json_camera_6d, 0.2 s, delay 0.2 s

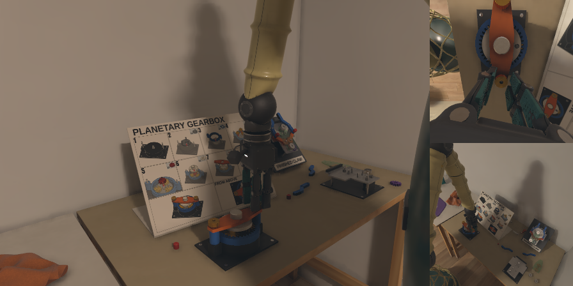R 103 139 750, 3 96 27, -36 -24 90, 30. Base. Camera 431, -3 -97 -26
{"arm": {"position": [0.103, 0.139, 0.750], "rotation": [-0.933, 0.122, -0.337, -0.357, -0.242, 0.902], "gripper": 0.030}, "base": [0.000, 0.000, 0.000]}

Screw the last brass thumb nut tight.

{"arm": {"position": [0.103, 0.139, 0.750], "rotation": [-0.935, 0.121, -0.332, -0.353, -0.243, 0.904], "gripper": 0.032}, "base": [0.000, 0.000, 0.000]}
